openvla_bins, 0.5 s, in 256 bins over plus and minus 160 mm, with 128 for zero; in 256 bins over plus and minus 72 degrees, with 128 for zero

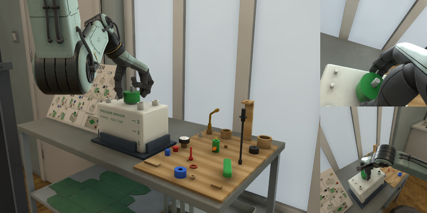R -102 -49 1001, -7 92 38, 87 -13 47, 67, tips 19 13 149, 31 99 150, 9 100 150, -13 48 79. Base. Camera 385, -1 -97 -24

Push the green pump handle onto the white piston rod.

135 109 110 128 128 128 149 128 128 128 128 128 128 128 128 128 128 128 129 128 128 128
